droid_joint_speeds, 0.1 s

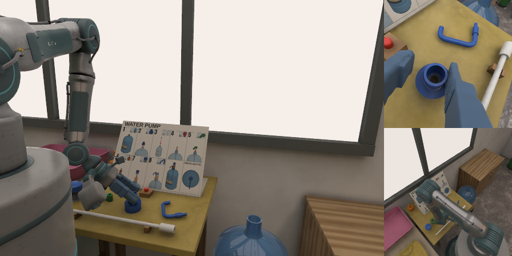R joints -22 67 128 -114 51 20, 435 -28 50, 39 -61 -69, -84 -54 0, 52. Torso joints 328. Base. Camera -159 -501 465, 90 39 -21, 41 -91 3

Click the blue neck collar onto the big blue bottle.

[0.00, 0.00, 0.00, 0.00, 0.00, 0.00, 0.78, 0.000, 0.000, 0.000, 0.00]
